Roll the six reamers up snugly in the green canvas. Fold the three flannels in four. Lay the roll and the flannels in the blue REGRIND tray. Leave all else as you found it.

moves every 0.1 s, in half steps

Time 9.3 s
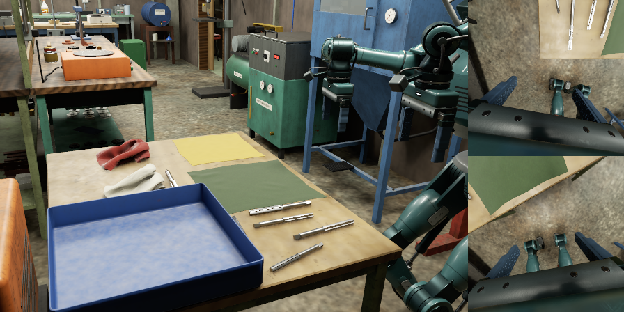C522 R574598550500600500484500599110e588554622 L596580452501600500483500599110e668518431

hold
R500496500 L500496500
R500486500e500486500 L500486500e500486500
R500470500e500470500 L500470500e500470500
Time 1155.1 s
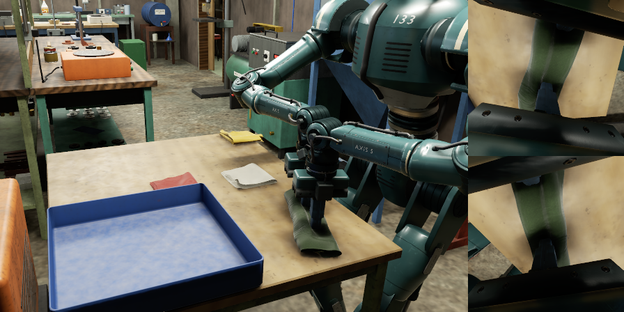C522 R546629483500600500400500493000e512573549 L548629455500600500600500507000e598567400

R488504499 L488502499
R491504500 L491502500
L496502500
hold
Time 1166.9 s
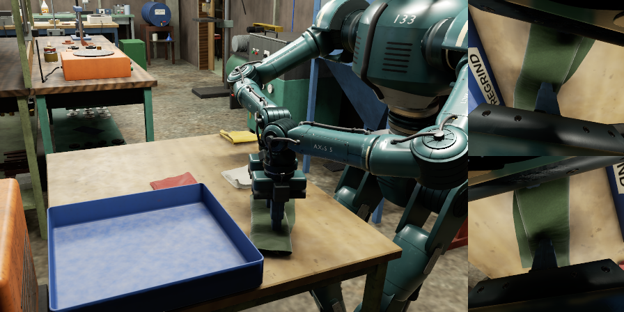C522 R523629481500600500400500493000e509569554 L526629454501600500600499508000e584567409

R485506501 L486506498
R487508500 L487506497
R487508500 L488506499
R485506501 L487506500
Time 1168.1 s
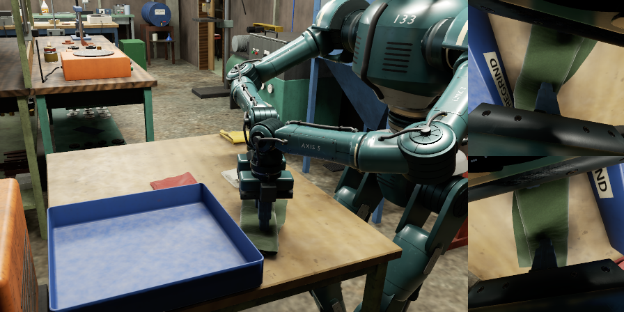C522 R517629480500600500400500493000e508567554 L519629453501600500600499508000e580566412

R485508501 L486506498
R487506500 L488506499
R489508501 L491508500
R492508502 L493506499
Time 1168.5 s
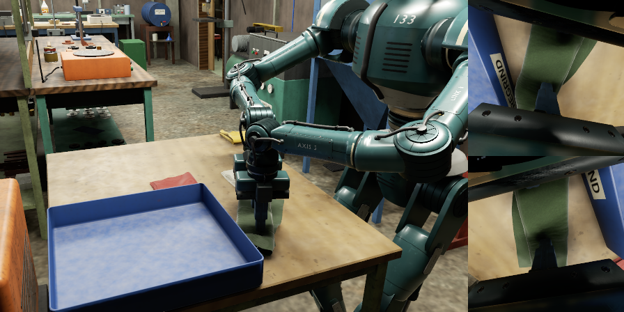C522 R514629480500600500400500493000e508567554 L517629453501600500600499508000e579566413

hold
hold
hold
L497502499500500500540
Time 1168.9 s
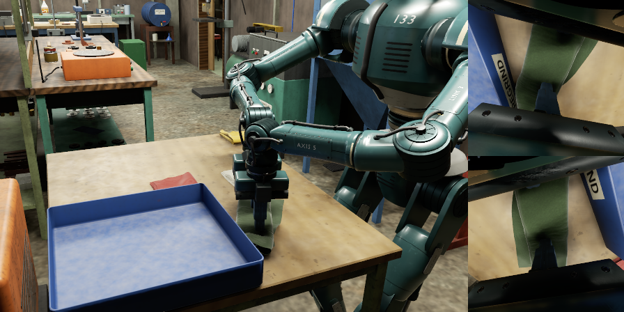C522 R514629480500600500400500493000e508567554 L517629453501600500600499508000e578566413

L497500499500500500540
L500500500500500500540
L502488499501498502540
R496508502 L503476496501494502540
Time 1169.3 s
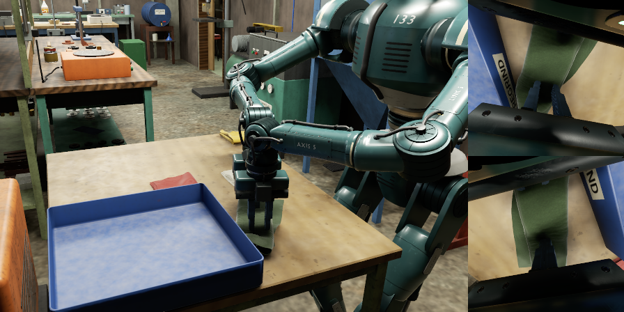C522 R514629480500600500400500493000e508567554 L517628453500600500600500508028e579566413

L504472494503486505540
L509478491502480508540
L512486487503472510538
L512492485504468512500
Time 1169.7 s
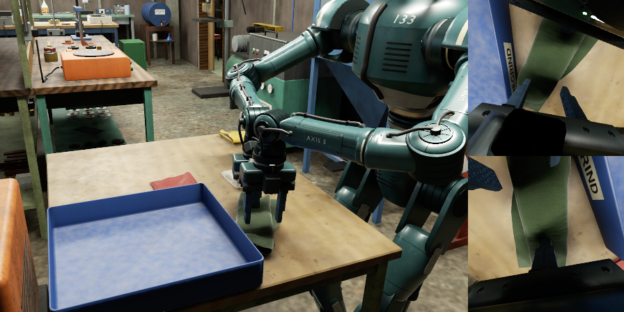C522 R514629480500600500400500493000e508567554 L518623451496600501598504519060e583565409

L514494484504466513500
L514494484504466513500
L514496484504466513500
L512494485504466513500
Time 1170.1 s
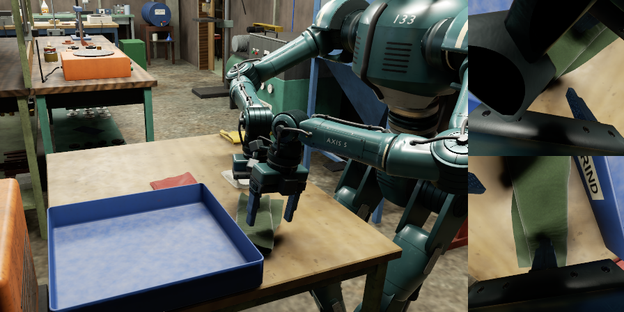C522 R514629480500600500400500493000e508567554 L522622448484599501588514546084e591567404

L515496486505466511500
L513496487505466511500
L513498489506468513500
L513500494508468516500
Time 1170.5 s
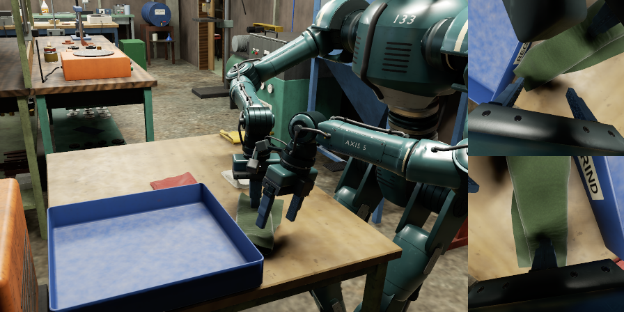C522 R514629480500600500400500493000e508567554 L525621445476597500574518565084e598569401

L513504498511470517500
L513508503514472515500
L512510505514472515500
L512510505515472517500e539512494
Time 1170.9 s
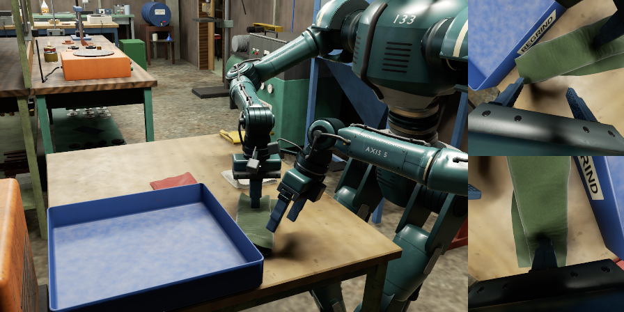C522 R514629480500600500400500493000e508567554 L528622445463593501553520583084e607573400

L512508505515472517500
L512508505515470517500
L510510506515470517500
L512510505515472517500
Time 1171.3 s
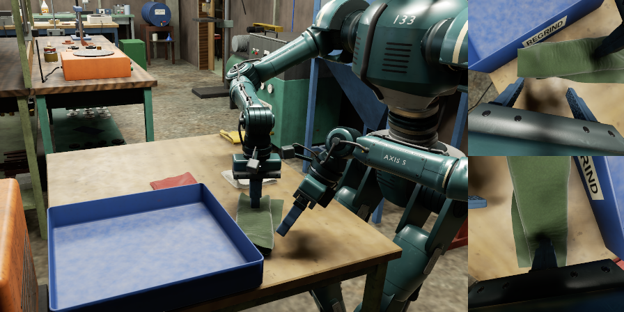C522 R514629480500600500400500493000e508567554 L530624447451587502531515594084e616576400

L512508505515472517500
L512508505513472518500
L512510505513472518500
L512510505515472517500
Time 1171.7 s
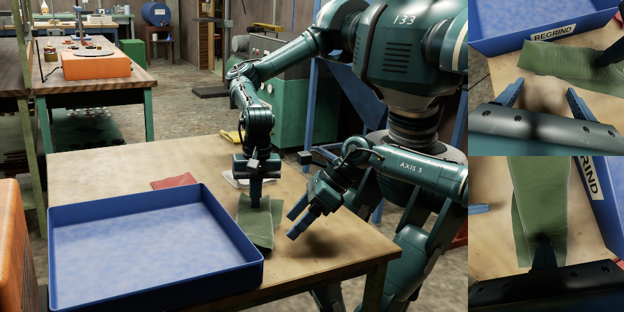C522 R514629480500600500400500493000e508567554 L533625448440580499509508599084e624581402

L509508504513476513500
L507506505510480511500
L504504504506486508500
L501502502503494505500
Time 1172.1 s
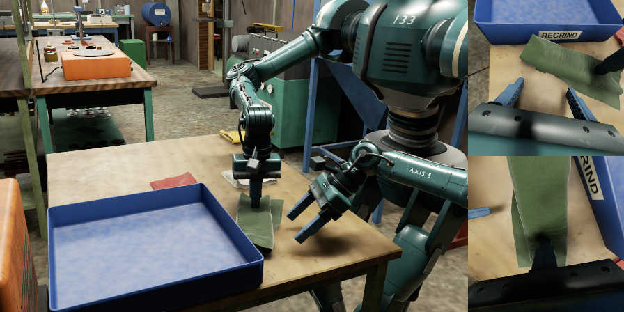C522 R514629480500600500400500493000e508567554 L535626449434575496494500600084e630584406

L500502500
L499502498500500500500
hold
hold
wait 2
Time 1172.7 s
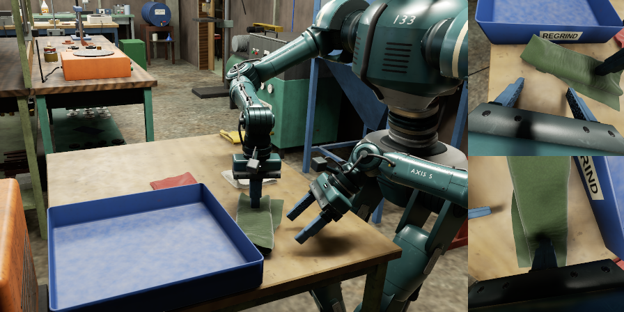C522 R514629480500600500400500493000e508567554 L535626449433574496493500600084e630585406

R498504501500500500540 L500500500500500500493
R498500501500500500540
R498490501500498500540 L500502500500500500493
R500476500502496499540 L499502503500500500493
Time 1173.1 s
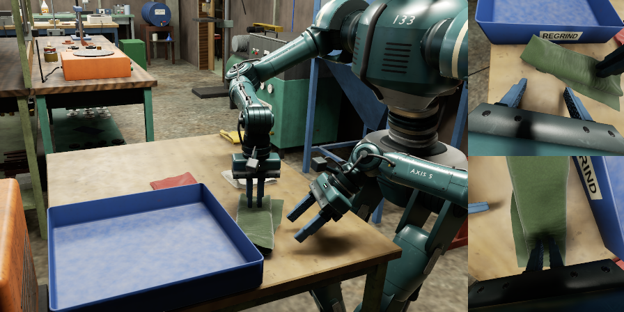C522 R514628480500600500400500493017e507567555 L535627449433574496493500600073e630585406

R499470498501490497540 L500500504499500498493
R498472496498482496540 L500500509499500498493
R497480495497474495540 L499500512499502498493
R496488493499468494540 L500500513499502498493
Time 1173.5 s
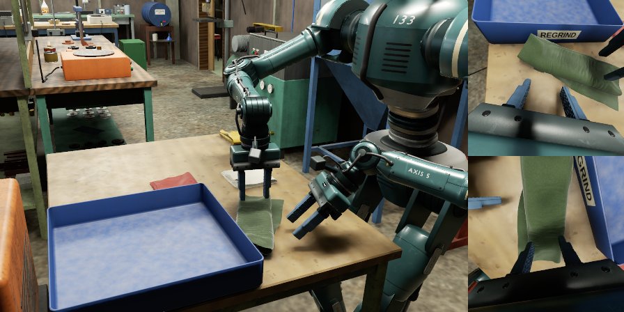C522 R513623480502600499401502483048e506564554 L535627451434575495494500600059e629586407

R497494490500464491540 L499500516499500498493
R496496491498462492534 L499500516499500498493
R496496491497462490500 L499502516498502496493
R498496492497462490500 L499500516498502496493
